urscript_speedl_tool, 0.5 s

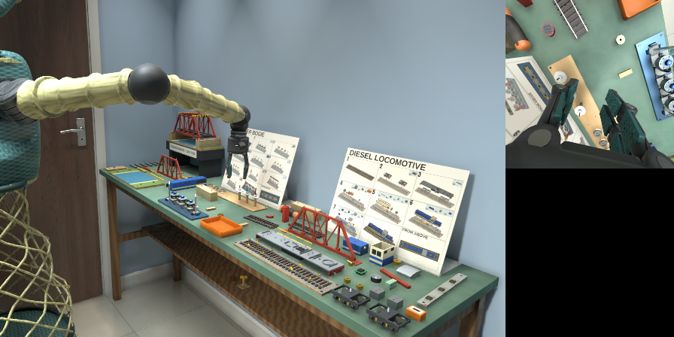R -51 386 1584, -1 100 0, -100 -1 7, 50. Base. Camera 529, 1 22 97, 100 -3 0

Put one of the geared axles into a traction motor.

speedl(in_tool([-0.010, -0.137, 0.040, -0.01, -0.02, 1.02]), a=5)
rq_move(141)
set_base([0.000, 0.000, 0.000])
